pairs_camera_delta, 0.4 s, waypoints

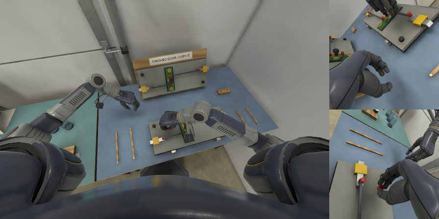R 12 100 607, -6 49 87, -98 -18 3, 6, tips 15 35 124, 24 56 125, 6 55 126, -10 42 57, -22 42 52. L -199 -8 677, 0 50 87, -100 0 0, 22, tips 15 -29 125, 24 -65 125, 7 -65 125, -10 -40 66, -21 -39 59. Base. Head 0 60. Camera 692, 0 -50 -87

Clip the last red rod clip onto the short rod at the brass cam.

R: position x=+90 y=+2 z=+1 rotation rx=-0.8 ry=-15.5 rz=-24.9 grip=-6 thumb thumb_x=+0 thumb_y=+8 thumb_z=-3 index index_x=-1 index_y=-4 index_z=-1 middle middle_x=+0 middle_y=-5 middle_z=-2 ring ring_x=+0 ring_y=+0 ring_z=+0 little little_x=+1 little_y=-1 little_z=+1 | L: position x=+0 y=+0 z=+0 grip=+1 thumb thumb_x=+0 thumb_y=+0 thumb_z=+0 index index_x=+1 index_y=+0 index_z=+0 middle middle_x=+0 middle_y=+0 middle_z=+0 ring ring_x=+0 ring_y=+0 ring_z=+0 little little_x=-1 little_y=+0 little_z=+0 | base forward=+0 left=+0 turn_left=+0.0 | head pan=+0.1 tilt=-0.1
